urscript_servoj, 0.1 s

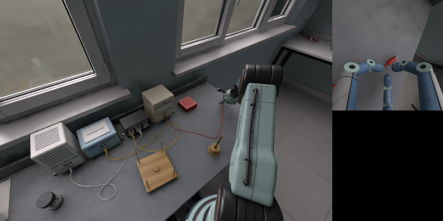R joints 57 55 73 46 25 -1, 392 -593 35, 40 -27 -88, -11 -96 25, 20, tips 0 -18 133, 16 9 133, -16 9 132. Torso joints 213. Base. Camera 41 165 720, 56 -39 -74, -57 -82 0
servoj([1.0024, 0.9599, 1.2824, 0.8115, 0.4437, -0.0155])
rq_move(218)
set_thumb([0.000, -0.018, 0.133])
set_index([0.016, 0.009, 0.133])
set_middle([-0.016, 0.009, 0.132])
set_torso([0.213])
set_base([0.000, 0.000, 0.0000])

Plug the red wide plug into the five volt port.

servoj([0.9998, 0.9792, 1.3149, 1.1021, 0.3690, -0.2808])
set_base([0.000, 0.000, -0.0001])
